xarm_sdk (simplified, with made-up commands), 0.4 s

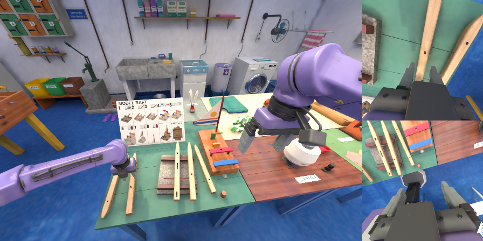R 348 -241 378, 0 0 -100, 0 -100 0, 94. L 434 240 60, 0 0 -100, -16 99 0, 41. Base. Head -2 39. Camera 135 -3 658, 77 -3 -63, -4 -100 0
right.set_servo_cartesian([348.3, -241.4, 377.8, -179.9, -0.1, 0.1])
right.set_gripper_position(850)
left.set_servo_cartesian([433.6, 240.1, 60.3, 179.9, 0.2, -170.7])
left.set_gripper_position(367)
base.move(0.0, 0.0, 0.0)
head.move(-2.3, 39.4)

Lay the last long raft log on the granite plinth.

right.set_servo_cartesian([348.6, -241.8, 377.6, -179.9, -0.1, 0.0])
left.set_servo_cartesian([434.0, 239.7, 44.1, 179.9, 0.1, -170.7])
